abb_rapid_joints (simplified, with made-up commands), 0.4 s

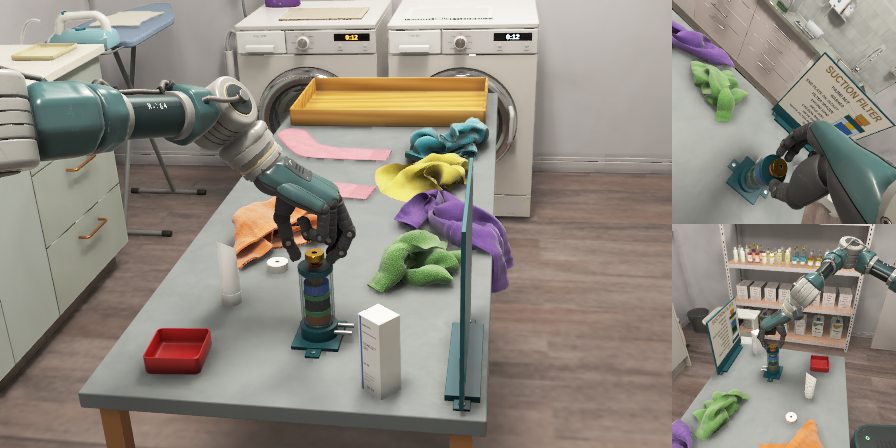R joints 115 38 -117 102 71 -61 73, 609 -101 133, -1 0 -100, 100 -4 -1, 32, tips 15 23 124, 24 70 125, 6 70 125, -10 40 66, -21 39 59. Torso joints 499. Base. Camera 654 -1122 629, -1 91 -41, 100 -1 -5
MoveAbsJ [114.8,37.7,-117.2,101.7,70.9,-60.6,73.5], v10, fine, tool0;
g_MoveTo 31.9;
Set_thumb [15.1,23.2,124.3];
Set_index [23.6,69.8,125.2];
Set_middle [6.0,70.5,125.4];
Set_ring [-9.9,40.3,65.8];
Set_little [-20.9,39.1,59.3];
Set_torso [498.6];
Set_base [0.0,0.0,0.0];

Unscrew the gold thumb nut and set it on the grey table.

MoveAbsJ [112.3,23.0,-115.7,90.1,77.7,-90.5,117.0], v150, fine, tool0;
g_MoveTo 31.4;
Set_thumb [14.7,22.9,124.3];
Set_index [23.6,69.5,125.2];
Set_middle [6.0,69.7,125.3];
Set_little [-20.6,39.2,59.5];
